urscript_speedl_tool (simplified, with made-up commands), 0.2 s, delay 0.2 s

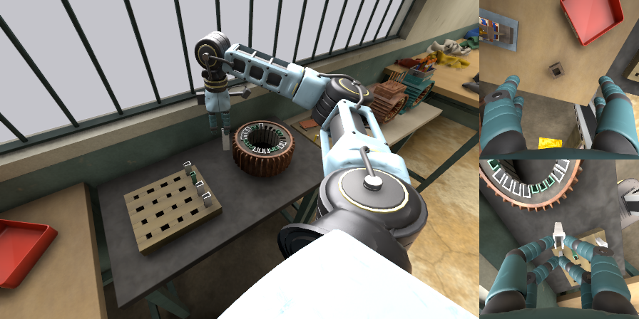R -60 378 488, -1 100 -1, 18 -1 -98, 10, tips 18 -13 130, 19 13 130, -19 5 131, -19 -6 131. L -538 305 -2, 0 100 0, 66 0 75, 112, tips 19 66 131, 19 -66 131, -19 -66 131, -19 66 131. Base. Head -49 46. Camera 593, 0 72 69, 100 0 0

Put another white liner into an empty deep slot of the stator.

right: speedl(in_tool([0.266, -0.090, -0.002, -0.04, -0.01, 0.46]), a=5)
right: rq_move(255)
right: set_thumb([0.000, 0.000, 0.000])
right: set_index([0.000, 0.000, 0.000])
right: set_middle([0.000, 0.000, 0.000])
right: set_ring([0.000, 0.000, 0.000])
left: speedl(in_tool([0.000, 0.000, 0.000, 0.00, 0.00, 0.00]), a=5)
left: rq_move(0)
left: set_thumb([0.000, 0.000, 0.000])
left: set_index([0.000, 0.000, 0.000])
left: set_middle([0.000, 0.000, 0.000])
left: set_ring([0.000, 0.000, 0.000])
set_base([0.000, 0.000, 0.00])
set_head([0.00, 0.00])
